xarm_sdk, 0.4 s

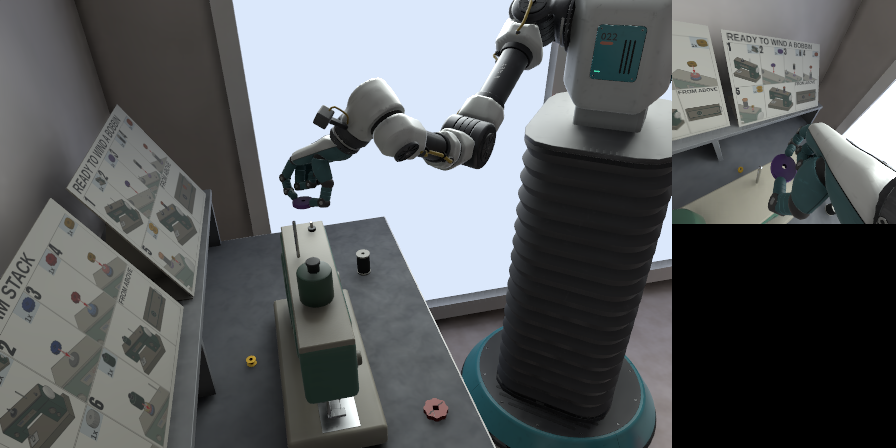R 620 -405 339, 37 -5 -93, -14 -99 0, 20, tips 17 22 107, 17 70 108, 6 45 63, -10 43 56, -22 42 51. Base. Camera 1271 120 813, -69 -49 -53, -53 84 -8
arm.set_servo_cartesian([620.1, -405.3, 338.5, 179.9, -22.0, -8.0])
arm.set_gripper_position(176)
arm.move_thumb(16.9, 22.5, 106.7)
arm.move_index(17.4, 69.9, 108.2)
arm.move_middle(6.1, 44.9, 62.8)
arm.move_ring(-9.8, 43.1, 56.3)
arm.move_little(-21.6, 41.8, 51.5)
base.move(0.0, 0.0, 0.0)

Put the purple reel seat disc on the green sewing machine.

arm.set_servo_cartesian([650.1, -405.5, 333.4, 179.9, -22.1, -8.1])
arm.set_gripper_position(46)
arm.move_thumb(17.0, 25.3, 104.9)
arm.move_index(18.1, 64.6, 106.2)
arm.move_middle(6.0, 44.9, 62.7)
arm.move_ring(-9.9, 43.3, 56.1)
arm.move_little(-22.0, 41.7, 51.8)
base.move(0.0, -0.1, 0.0)
